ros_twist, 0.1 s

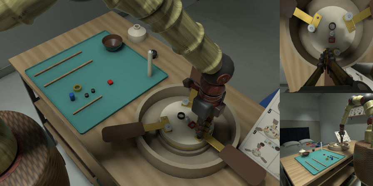R 600 -246 109, 1 0 -100, 99 12 1, 0. Base. Camera 135 -542 868, 40 54 -74, 79 -61 -1

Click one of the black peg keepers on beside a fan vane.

twist: {linear: {x: 0.017, y: 0.004, z: -0.012}, angular: {x: 0.00, y: 0.00, z: 0.00}}
gripper: {position: 0.000}
cmd_vel: {linear: {x: 0.000, y: 0.000}, angular: {z: 0.00}}
